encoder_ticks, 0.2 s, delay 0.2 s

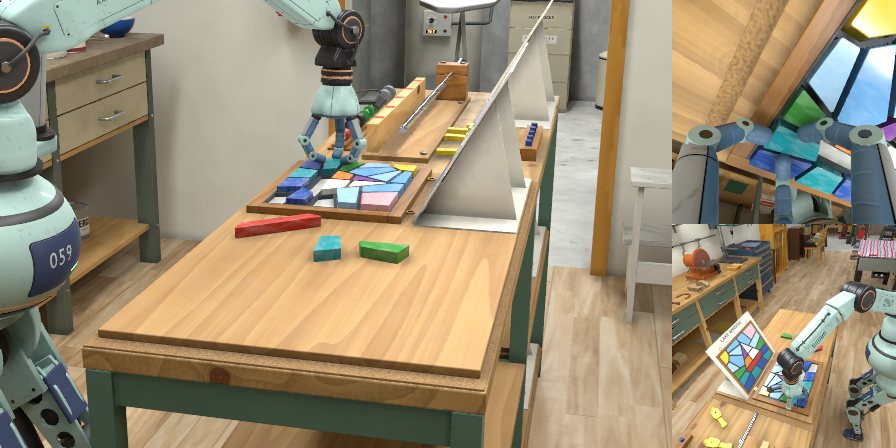R joints -52 57 62 -9 62 143, 378 501 36, -1 -8 -100, 6 -100 7, 32, tips 0 -23 131, 22 12 133, -22 11 133. Torso joints 289. Base. Camera 855 -1368 519, -23 93 -30, 97 25 0
1452,2693,2749,1949,2748,3679,32,0,-23,131,22,12,133,-22,11,133,289,0,0,2048

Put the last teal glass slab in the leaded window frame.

1451,2683,2749,1949,2758,3679,41,0,-28,132,24,14,133,-25,14,133,289,0,0,2048
